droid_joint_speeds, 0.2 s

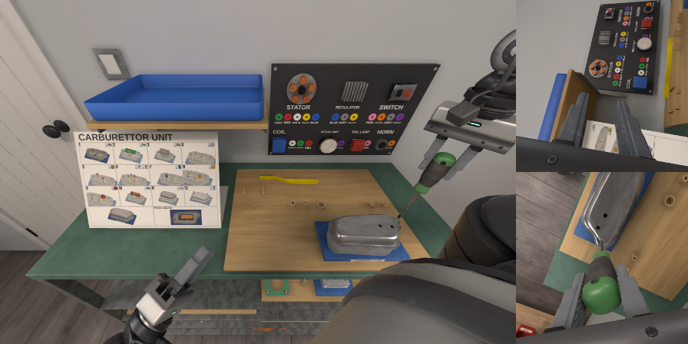R joints 78 129 -66 119 -76 99 -104, 161 -521 282, 0 0 -100, 99 12 0, 32. L joints 62 30 -125 104 -106 -58 -127, 330 -56 141, 30 -91 30, 32 -20 -93, 30. Torso joints 480. Base. Head -33 40. Camera 111 -46 523, 64 -42 -64, -54 -84 0

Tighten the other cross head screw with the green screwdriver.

[0.01, 0.06, -0.16, 0.08, -0.06, -0.15, -0.08, 0.80, 0.00, 0.01, 0.00, 0.01, 0.00, 0.00, 0.00, 0.73, 0.000, 0.000, 0.000, 0.00, 0.00, 0.00]
